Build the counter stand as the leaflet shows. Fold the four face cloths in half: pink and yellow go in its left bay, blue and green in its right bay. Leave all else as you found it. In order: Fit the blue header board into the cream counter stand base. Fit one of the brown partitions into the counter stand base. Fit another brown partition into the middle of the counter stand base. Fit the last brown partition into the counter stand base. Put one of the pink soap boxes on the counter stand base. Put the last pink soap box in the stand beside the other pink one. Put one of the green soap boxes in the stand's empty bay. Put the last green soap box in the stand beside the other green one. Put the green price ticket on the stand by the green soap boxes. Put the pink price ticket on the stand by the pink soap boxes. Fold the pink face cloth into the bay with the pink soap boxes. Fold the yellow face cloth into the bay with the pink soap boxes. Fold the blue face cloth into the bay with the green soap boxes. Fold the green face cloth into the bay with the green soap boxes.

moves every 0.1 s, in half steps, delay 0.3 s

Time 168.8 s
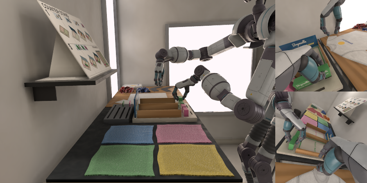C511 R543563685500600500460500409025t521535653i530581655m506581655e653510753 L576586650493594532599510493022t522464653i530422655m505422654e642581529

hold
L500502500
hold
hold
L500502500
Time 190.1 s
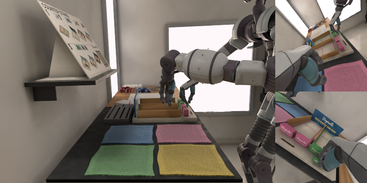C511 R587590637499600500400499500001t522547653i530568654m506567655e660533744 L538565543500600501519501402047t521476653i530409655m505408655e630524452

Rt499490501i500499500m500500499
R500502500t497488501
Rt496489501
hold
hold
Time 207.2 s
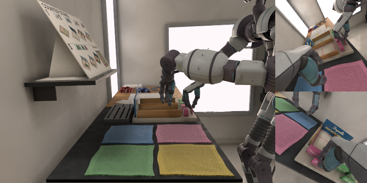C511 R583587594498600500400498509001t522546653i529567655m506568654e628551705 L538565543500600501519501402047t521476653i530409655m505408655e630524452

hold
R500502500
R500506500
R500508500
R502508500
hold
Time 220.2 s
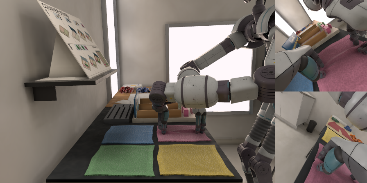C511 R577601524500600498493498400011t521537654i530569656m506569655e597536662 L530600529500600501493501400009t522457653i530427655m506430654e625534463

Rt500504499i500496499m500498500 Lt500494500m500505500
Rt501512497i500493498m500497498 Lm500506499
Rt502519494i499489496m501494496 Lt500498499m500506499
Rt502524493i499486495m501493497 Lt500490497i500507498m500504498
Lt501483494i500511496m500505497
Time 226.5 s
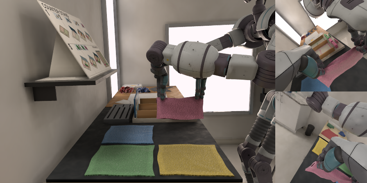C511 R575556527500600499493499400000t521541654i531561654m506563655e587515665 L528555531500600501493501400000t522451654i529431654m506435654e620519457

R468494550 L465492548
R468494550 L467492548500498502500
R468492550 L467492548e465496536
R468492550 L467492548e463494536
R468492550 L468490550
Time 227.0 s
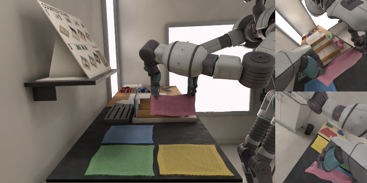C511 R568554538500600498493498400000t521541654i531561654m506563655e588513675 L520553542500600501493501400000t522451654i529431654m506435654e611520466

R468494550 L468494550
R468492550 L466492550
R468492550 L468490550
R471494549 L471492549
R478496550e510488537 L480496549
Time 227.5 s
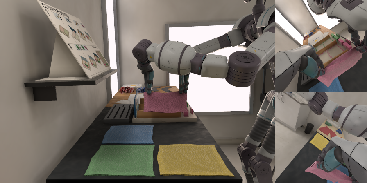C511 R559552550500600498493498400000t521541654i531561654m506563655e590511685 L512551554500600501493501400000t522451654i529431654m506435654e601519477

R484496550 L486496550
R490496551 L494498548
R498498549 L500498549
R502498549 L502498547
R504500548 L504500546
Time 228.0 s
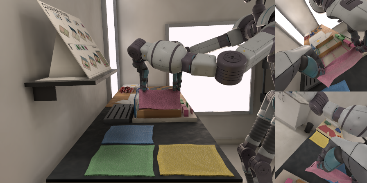C511 R554551563500600498493498400000t521541654i531561654m506563655e593509695 L507550567500600501494501400000t522451654i529431654m506435654e595519486

R504500548 L504500546
R502502549 L504500548e488498523
R504502546 L502500549e487496523
R504500546 L502498547
R504502548 L504504546
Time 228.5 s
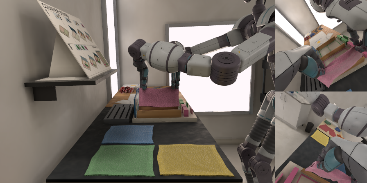C511 R555551575500600498493498400000t521541654i531561654m506563655e599509705 L508550579500600501494501400000t522451654i529431654m506435654e592520493

R504500546 L503504544
R502508536e516494527 L503510532
R502520520 L502520518
R499526506 L500526502
R499522496 L499524494
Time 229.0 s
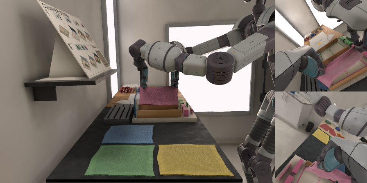C511 R556552586500600498493498400000t521541654i531561654m506563655e604509714 L509550590500600501493501400000t522451654i529431654m506435654e589520499

R498520490 L498520490
R500520490 L500518490
R499518488 L499516488
R499516488 L499516488
R499514486 L499514486
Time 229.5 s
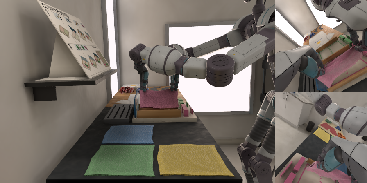C511 R555557586500600499493499400000t521541654i531561654m506563655e605511713 L508556589500600501494501400000t522451654i529431654m506435654e591523498

R499514486 L499514486
R499514486 L499514486
R499512486 L499512486
R499512486 L499512486
R499512486 L499510486
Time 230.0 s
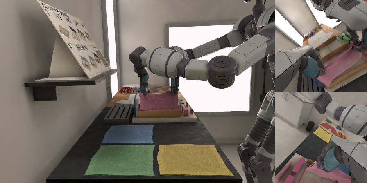C511 R555561583500600499493499400000t521541654i531561654m506563655e604513710 L508560585500600501494501400000t522451654i529431654m506435654e592524497

R499512488 L499510488
R501510487 L498510488
R500506492 L498506492
R501504494 L499504494
hold
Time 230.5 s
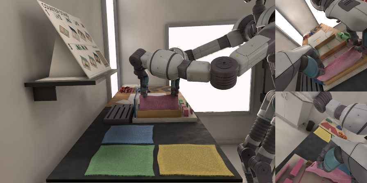C511 R555564579500600499493499400000t521541654i531561654m506563655e603515708 L508563582500600501494501400000t522451654i529431654m506435654e593525495

hold
hold
hold
hold
hold
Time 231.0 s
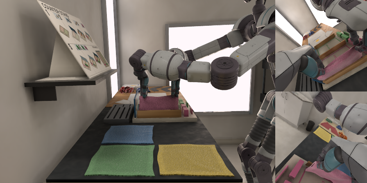C511 R555565579500600499493499400000t521541654i531561654m506563655e602516707 L508563581500600501494501400000t522451654i529431654m506435654e594525495

hold
hold
hold
hold
R500502500 L500504500
R500506500 L500506500
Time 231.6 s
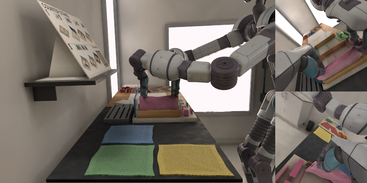C511 R555565579500600499493499400000t521541654i531561654m506563655e602516707 L508563581500600501494501400000t522451654i529431654m506435654e594525495

R500510500 L500510502
R500514502 L500512502
R501514504 L500516502
R501514506 L501516504
R500512508 L500514508
R501512512 L500512510
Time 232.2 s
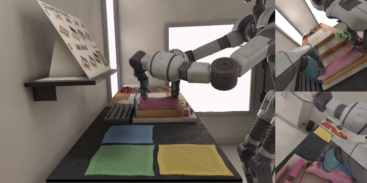C511 R555567579500600499493499400000t521541654i531561654m506563655e603517707 L508566582500600501494501400000t522451654i529431654m506435654e594527495

R501510516 L501510514
R502508518e507496515 L502508518
R502508518 L502508520
R502510520 L502508520
R502510520 L502510520e496498509
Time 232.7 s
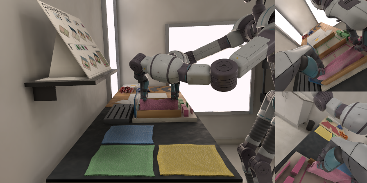C511 R555570582500600499493499400000t521541654i531561654m506563655e605518709 L508569585500600501494501400000t522451654i529431654m506435654e594528497

R502508520 L500508518
R502508518 L500508518
R502512518 L502510518
R502510518 L502512520
R500508518 L500508520
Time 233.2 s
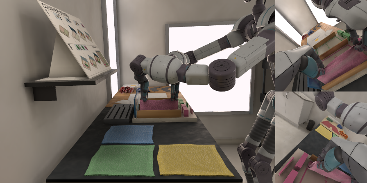C511 R556572587500600498493498400000t521541654i531561654m506563655e608518713 L508571589500600501494501400000t522451654i529431654m506435654e593528500

R502510518 L502512520
R502512520 L502512518
R502512518 L501512516
R502512518 L500510518
R502512518 L502512518
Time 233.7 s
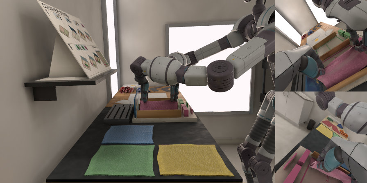C511 R556575592500600498493498400000t521541654i531561654m506563655e610519716 L509574594500600501494501400000t522451654i529431654m506435654e593530503

R502512518 L502512518
R501512516 L502512518
R501512516 L501512516
R499512516 L501514516
R501512516 L499514515
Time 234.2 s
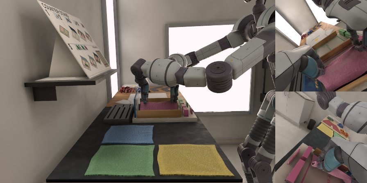C511 R556578596500600498493498400000t521541654i531561654m506563655e613519719 L509577599500600501494501400000t522451654i529431654m506435654e592531506

R501514514 L499514516
R501514514 L501512514
R501514514 L503512514
R501512514 L501512514
R501512512 L501514514
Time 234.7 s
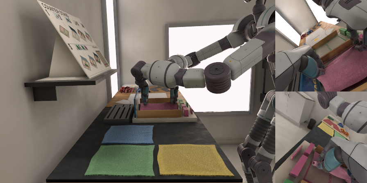C511 R557581600500600498493499400000t521541654i531561654m506563655e616520721 L509580603500600501494501400000t522451654i529431654m506435654e592533510

R501512512 L501514512
R501512512 L501514512
R501512512e504496507 L501512512
R502512510 L500512510
R502512508 L500512508
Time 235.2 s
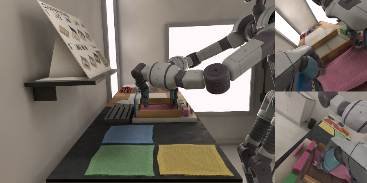C511 R557584603500600498493498400000t521541654i531561654m506563655e618521723 L510584606500600501494501400000t522451654i529431654m506435654e592534512

R502512508 L500512508
R500512508 L502510508
R500512508 L502510508
R500510508 L502508508
R501506506 L499506506
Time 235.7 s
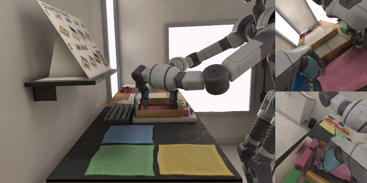C511 R557587605500600498493499400000t521541654i531561654m506563655e619521724 L510587608500600501494501400000t522451654i529431654m506435654e592535514

hold
hold
R500500500
hold
L500502500
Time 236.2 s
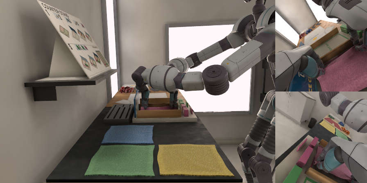C511 R557589606500600498493499400000t521541654i531561654m506563655e620522725 L510588609500600501494501400000t522451654i529431654m506435654e592536515

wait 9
Rt502518494i498494497m500498497 Lt500487495i500507497m500502498
Rt501505497i499510501m500509499 Lt500502498i500496499m499491499
Rt500495499i500519501m500516500 Lt499513499i500489500m500484500
Rt501492499i500518500m500517500 Lt499515500i500488501m500485501
Rt500491500i500516499 Lt499512501m500491501
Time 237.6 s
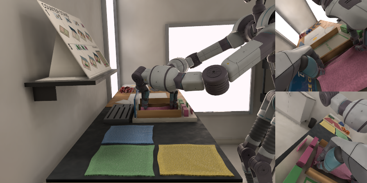C511 R557589607500600499493499400001t521541654i530561654m506564654e620522725 L510588610500600501494501400000t522451654i529430654m506434654e592536515

Rt500496500i500506499
Ri500501500m500501501 Lt500501500
L500500500m500497500
R500500498 L500498500
L500498498m500496501
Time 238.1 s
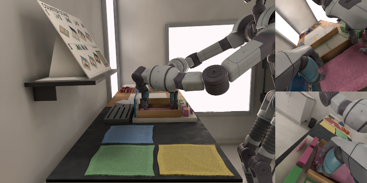C511 R557589606500600499493499400029t521534653i530583654m506582654e620522725 L510588609500600501494501400027t521466653i530418655m506420654e592536515

R499498496 L500498498500502500500
hold
L500500500
hold
hold
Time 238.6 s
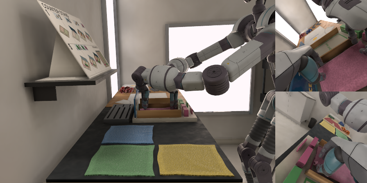C511 R557589606500600499493499400028t521534653i530582655m506582655e619522724 L510588609500600502493502400028t521466653i530418655m506417654e592535515

R500496500 L500496500
R500492500 L500492500m500499501
R500486498 L500488500
R500484500 L500484498m500501500
R500482500 L500482498m500502499
R500482500 L500480498
R502478498 L502478500e494488491
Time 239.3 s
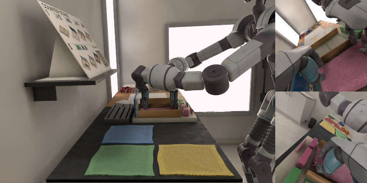C511 R557587606500600498493498400028t521534653i530582655m506582655e619521725 L510586609500600501493501400028t521466653i530418655m506416655e592535515

R502474498 L502474498
R503468495 L501468494
R502464491 L503464493
R504458489 L504458491
R506456489e488478501 L506456491
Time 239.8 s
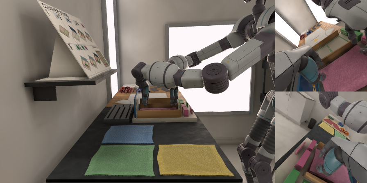C511 R557581605500600499493499400028t521534653i530582655m506582655e618519725 L510580608500600501493501400027t521466653i530418655m506418654e591532512

R506456491 L506456489
R504458491 L506458489
R506462491 L504462491
R506466491 L505466493
R503474493 L503474495
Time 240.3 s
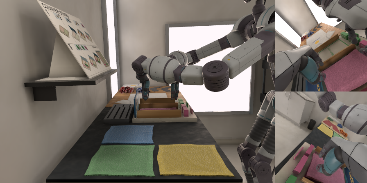C511 R558571603500600499493499400028t521534653i530582655m506582655e616514726 L511570606500600501493501400027t521466653i530418655m506418654e590529509

R501484496 L501484496
hold
hold
hold
hold
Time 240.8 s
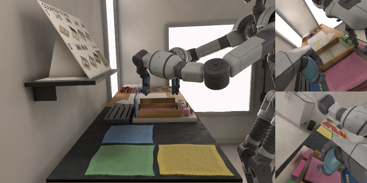C511 R559564601500600499493499400028t521534653i530582655m506582655e615513725 L512563604500600501493501400027t521466653i530418655m506418654e589527507

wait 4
R507500484t500499500i500501500m500501500 L509500484t500502500i500499500m500498500
R517498466t500495500i500504500m500504500 L517498466t500505500i500495500m500495500
R530498440t500492501i500508500m500508500 L528498441t500509500i500492500m500492500e526502439
R539496422t500490500i500510500m500510500 L537498425t500510500i500490500m500491500
R543498413e466506454 L541500416
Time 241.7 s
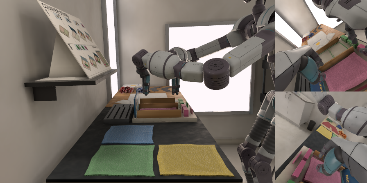C511 R560564600500600498493498400029t521533653i530583655m506583655e614513724 L513563603500600501493501400029t521467653i530417655m506417654e591528504

R543498413 L543500415i500497500
R540496418 L540496418
R542496420 L540498418
R542496418 L540500418
R541496416 L541498416
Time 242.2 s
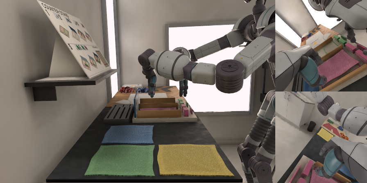C511 R570563580500600499493499400050t521523653i530593655m506594655e606515712 L523562584499600501493501400050t521477653i530406655m506407655e601529485

R541498416 L541500416
R541498416 L541498416
R542498418e473510428 L542500420e553480434
R542500418e475510428 L540502420
R540504420 L538506420
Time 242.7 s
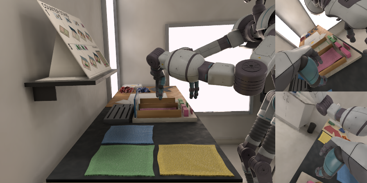C511 R580562559500600499493499400051t521523653i530594655m506594655e598520695 L533562563499600502493501400050t521478653i530406655m506407655e615527467

R539514422 L537514423
R533520426 L533518426
R532524428 L532522428
R532528430 L532528430
R532530430 L532528430
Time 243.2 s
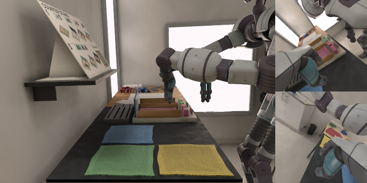C511 R590564539501600499493499400051t521523653i530594655m506594655e593524677 L543564543499600502493501400050t521478653i530406655m506407655e629523453

R530528430 L530528430
R531530432e502518434 L530528430
R531530432 L531528432
R531530432 L531528432
R530528438 L530526438
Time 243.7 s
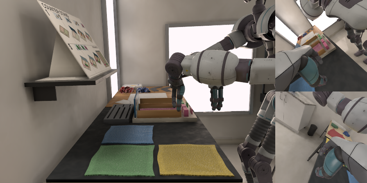C511 R599572519501600499493499400051t521523653i530594655m506594655e593530659 L552571523500600501493501400050t521478653i530406655m506407655e642518443

R525522446 L525522446
R516514462 L516514462
R512512477 L511510475e512484489
R504506491 L504504489e505488493
hold
